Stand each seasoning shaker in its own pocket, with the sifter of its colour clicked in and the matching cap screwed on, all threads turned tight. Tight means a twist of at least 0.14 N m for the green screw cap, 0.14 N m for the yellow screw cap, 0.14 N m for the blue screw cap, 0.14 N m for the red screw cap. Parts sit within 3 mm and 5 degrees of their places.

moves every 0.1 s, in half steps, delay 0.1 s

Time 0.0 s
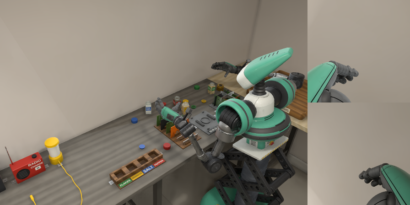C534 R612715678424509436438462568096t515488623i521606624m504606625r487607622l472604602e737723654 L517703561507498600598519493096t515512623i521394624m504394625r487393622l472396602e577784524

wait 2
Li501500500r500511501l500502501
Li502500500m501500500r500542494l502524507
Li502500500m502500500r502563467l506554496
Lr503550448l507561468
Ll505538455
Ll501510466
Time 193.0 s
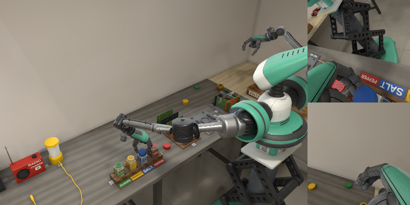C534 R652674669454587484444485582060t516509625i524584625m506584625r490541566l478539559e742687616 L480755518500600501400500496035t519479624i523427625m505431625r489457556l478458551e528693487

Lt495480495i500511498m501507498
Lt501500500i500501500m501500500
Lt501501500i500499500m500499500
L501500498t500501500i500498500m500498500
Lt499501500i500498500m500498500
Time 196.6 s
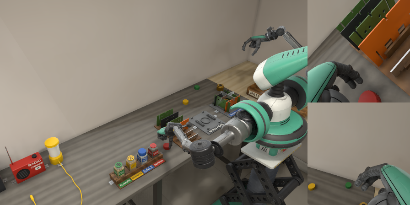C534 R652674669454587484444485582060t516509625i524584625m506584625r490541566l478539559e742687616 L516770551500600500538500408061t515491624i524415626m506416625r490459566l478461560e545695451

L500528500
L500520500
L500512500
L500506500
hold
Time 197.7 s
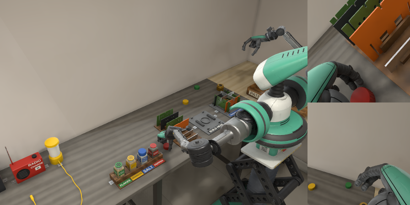C534 R652674669454587484444485582060t516509625i524584625m506584625r490541566l478539559e742687616 L516776551500600500539500408053t516487624i524419626m506420625r490459566l478461560e543695453

Lt499496500i500505500m500505500
L500498500t499496500i500506500m500505500
Lt500496500i500506500m500505500
Lt500496500i500506500m500505500
Lt500499500i500506500m500505500
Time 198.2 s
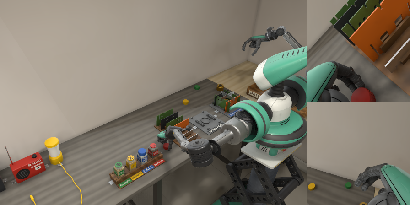C534 R652674669454587484444485582060t516509625i524584625m506584625r490541566l478539559e742687616 L516776551500600500539500408040t515482625i524427626m506428625r490459566l478461560e543695453

L500498500t500495499i499503499m500501499
L500490500500498500500t501484497i499507498m500505498r500500497l501500498
L501480498500494500500t502474494i498510497m500509497
L501466498500484500500t503473493i498513497m500511497r500500497l501499497
L499456497500470500500i498514496m500512496r500500497
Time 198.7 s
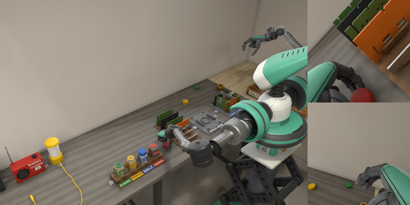C534 R652674669454587484444485582060t516509625i524584625m506584625r490541566l478539559e742687616 L517772551500600500544500410036t515480624i524429625m506428625r490460563l479461557e544695452

L497450498500454500500m500513496l501500498
L497450498500440500500t502474493r500500497l500500498
L494450494500432500500m500512496l500500498
L493452493500430500500i499514497r500499497l500500498
L490454489500430500500
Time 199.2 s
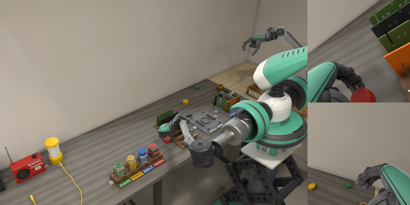C534 R652674669454587484444485582060t516509625i524584625m506584625r490541566l478539559e742687616 L515761550500600500579500439036t515480624i524429625m506429625r490460560l479460554e545694451

L488456485500430500500r500499497l500499498
L484460481500430500500
L480464478500428500500
L477468476498428499500r500499499l500499499
L475474473498430499500
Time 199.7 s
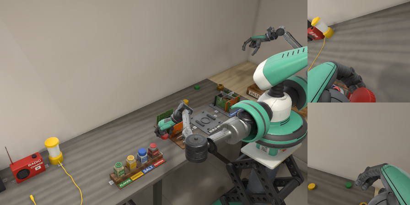C534 R652674669454587484444485582060t516509625i524584625m506584625r490541566l478539559e742687616 L510750545500600501600500503036t515480624i525429625m506429625r490458557l478459552e538693460

L472480469498430499500
L471484468498430499500e479490534
L469488467498428499500e480488532
L469490467498428499500e484488530
L470496465498430499500
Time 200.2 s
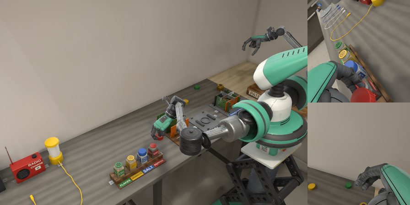C534 R652674669454587484444485582060t516509625i524584625m506584625r490541566l478539559e742688616 L502746537500600500579500562036t515480624i525429625m506429625r490458556l478458551e534691468

L469496467500432500500
L472502469500436500500
L476506474500442500500
L483506482500456500500e492490516
L488506488500472500500e495490516
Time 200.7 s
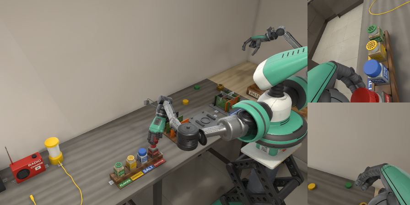C534 R652674669454587484444485582060t516509625i524584625m506584625r490541566l478539559e742687616 L496747529500600500536500593036t515480624i525429625m506429625r490458556l478458551e532690474

L494502494500486500500e498494508
Le499498502
hold
hold
hold
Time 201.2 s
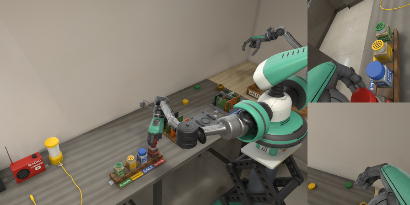C534 R652674669454587484444485582060t516509625i524584625m506584625r490541566l478539559e742688616 L495747529500600500530500595036t515480624i525429625m506429625r490458556l478458551e531689474

L501504503
L500508504
L501510503
L501510503
L500512500
L500512500
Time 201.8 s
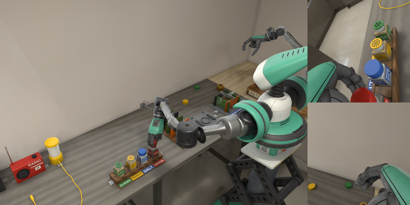C534 R652674669454587484444485582060t516509625i524584625m506584625r490541566l478539559e742687616 L495749529500600500530500595036t515480624i525429625m506429625r490458556l478458551e531689475

L500512500
L500510500
L500510500
L500512500
L500512500
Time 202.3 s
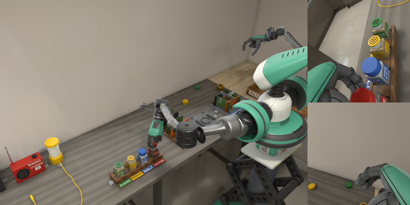C534 R652674669454587484444485582060t516509625i524584625m506584625r490541566l478539559e742687616 L495752529500600500530500595036t515480624i525429625m506429625r490458556l478458551e531690476

L500512500t503474493i497514497r500499499
L500512500
L500512500
L500512500
L499516502
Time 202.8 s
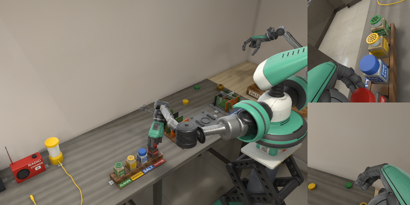C534 R652674669454587484444485582060t516509625i524584625m506584625r490541566l478539559e742687616 L495754529500600500530500595036t515480624i524429626m506429625r490457556l478458551e531691476

L499500502
hold
hold
hold
hold
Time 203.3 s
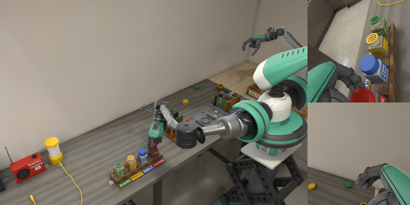C534 R652674669454587484444485582060t516509625i524584625m506584625r490541566l478539559e742687616 L495754529500600500530500595036t515480624i524429626m506429625r490457556l478458551e531691476

hold
L499502502500546500500t503470491i498517495m500514495
L497502501500592500500t504463487i498521494m499518494
L499504497500616500500t504462486
L499504497500618500500t504461485i497521493m500518493
